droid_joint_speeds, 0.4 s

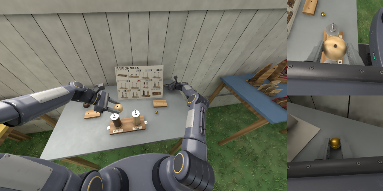R joints 29 76 9 31 42 43 87, 787 -369 17, 75 44 -50, 50 -87 -1, 23. L joints 1 13 4 109 28 61 78, 401 86 237, -1 -71 -70, -100 1 1, 52. Torso joints 523. Base. Camera 52 -13 697, 67 -11 -73, -15 -99 0

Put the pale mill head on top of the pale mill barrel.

[0.00, 0.00, 0.00, 0.00, 0.00, 0.00, 0.00, 1.00, -0.05, 0.12, 0.03, 0.03, 0.04, -0.19, 0.00, 0.61, 0.000, 0.000, 0.000, 0.000]
